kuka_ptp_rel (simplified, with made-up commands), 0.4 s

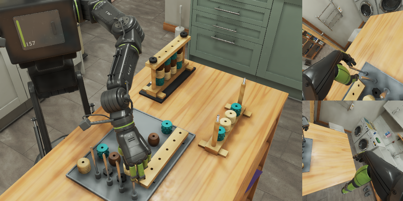R joints 91 33 -55 87 -121 100 -138, 580 -181 341, 0 0 -100, 100 0 0, 96, tips 15 -12 123, 21 106 124, 4 106 125, -13 107 122, -28 104 102. L joints 98 14 -114 46 83 -52 50, 724 159 142, 0 0 -100, -98 -17 0, 28, tips 15 -25 125, 24 -68 126, 6 -68 126, -10 -40 66, -22 -39 60. Torso joints 454. Base. Camera 1302 27 938, -71 24 -66, 34 94 -2

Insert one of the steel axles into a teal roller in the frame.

L: PTP_REL {A1 0.04, A2 0.29, A3 -0.02, A4 0.38, A5 -0.13, A6 0.05, A7 0.13}
L: GRIP(28.7)
